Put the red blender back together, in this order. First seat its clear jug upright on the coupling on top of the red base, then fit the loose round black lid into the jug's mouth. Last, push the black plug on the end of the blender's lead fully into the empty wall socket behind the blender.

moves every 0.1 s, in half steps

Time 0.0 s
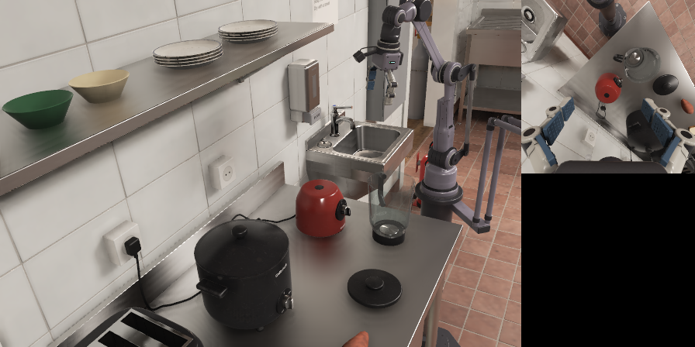C528 R578620585487599507525510404106

R500500500500500500460
R503506499498506499460
R508514497497514497460
R513520495495522496460
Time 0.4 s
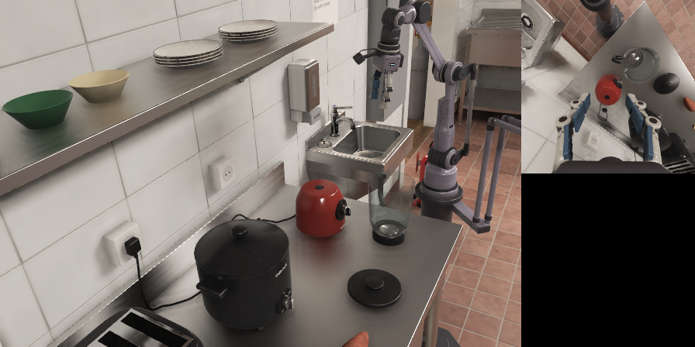C528 R579621584489599507520509403063

R516526493493528495481
R516530492492532494500
R516530492492532494500
R516530492492534494500
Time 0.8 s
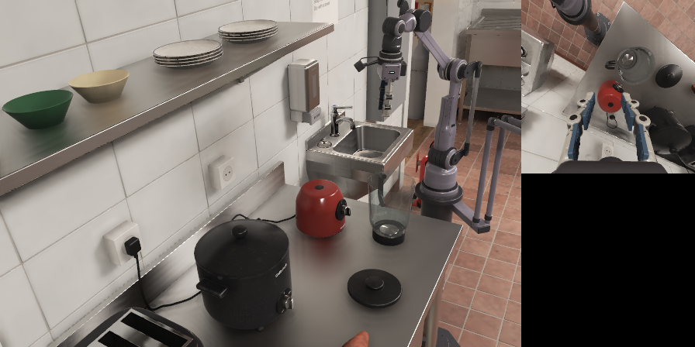C528 R583629582494600503494502400045

R516530492490534494500
R517532490490532494500
R517532490492534492500
R516530492492534492500
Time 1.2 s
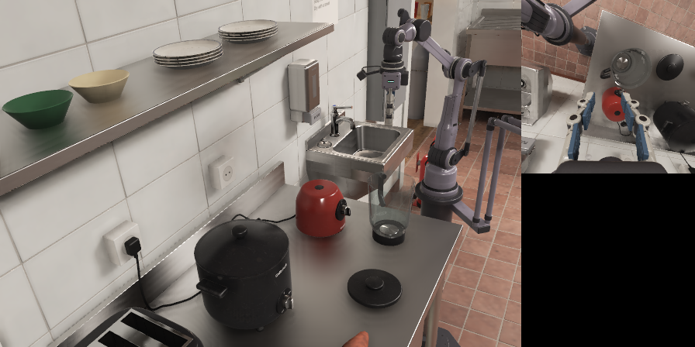C528 R587636580499600497469497405045

R515530491492534494500
R515530489492534494500
R517528490492532494500
R516528492492532494500
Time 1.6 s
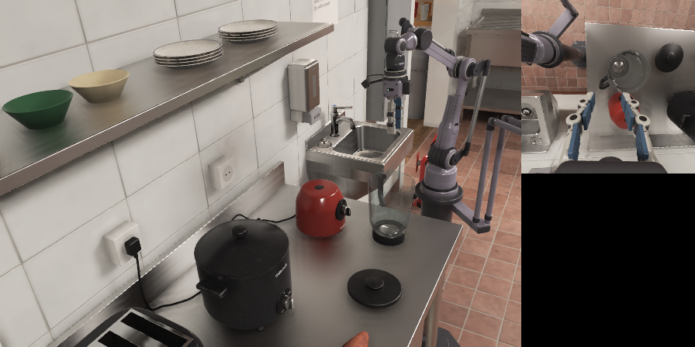C528 R590641578502600491448493415045

R516528492492534494500
R516528492492534494500
R516528493492534494500
R516526492490534492500
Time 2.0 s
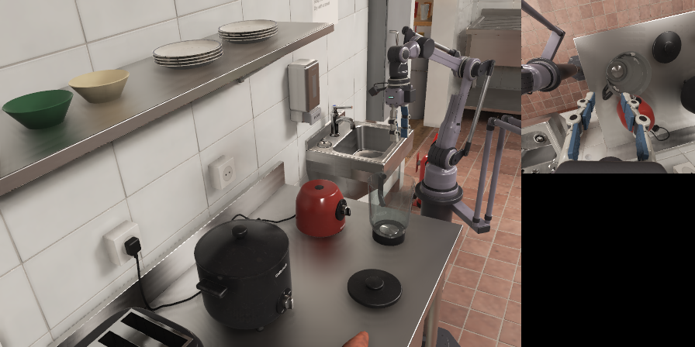C528 R594649576503598483425491435045

R515526491490532494500
R515526491492532494500
R516526493492534494500
R516526493492534494500
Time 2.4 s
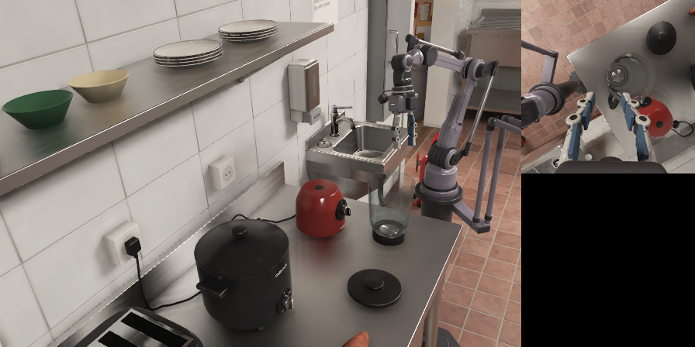C528 R597654575502597475410491457045

R514528493492534492500
R515528491492532492500
R515526491492532494500
R512524492493528495500
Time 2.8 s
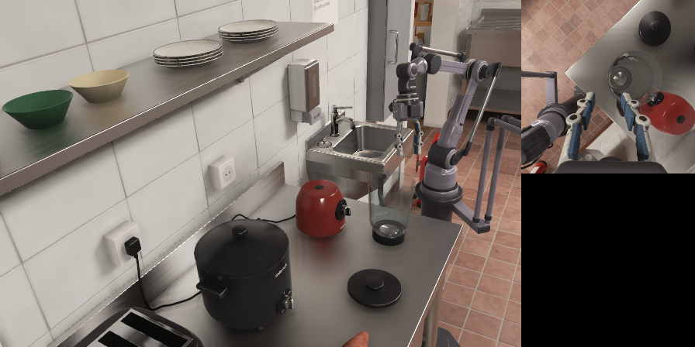C528 R600660573500595469402494481045

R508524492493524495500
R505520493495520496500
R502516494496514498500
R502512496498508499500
